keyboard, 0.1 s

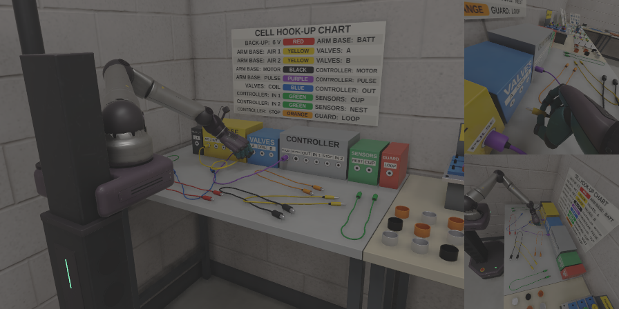R 35 459 1440, 24 90 35, 82 0 -57, 1, tips 18 35 106, 19 55 108, 7 45 62, -10 43 56, -22 42 51. Base. Camera 509, -1 29 96, 100 4 0

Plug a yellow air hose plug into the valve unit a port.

> x1 thumb 0 -2 1 index 0 1 1
